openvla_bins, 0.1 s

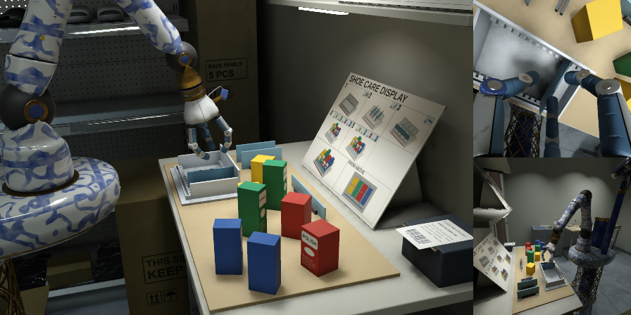R -60 -21 1234, 28 86 43, 25 36 -90, 39, tips 0 -28 147, 24 14 147, -24 14 146. Base. Camera 1388, -4 -94 -35

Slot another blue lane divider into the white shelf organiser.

143 122 142 127 128 128 71 128 128 128 128 128 128 128 128 128 128 128 128
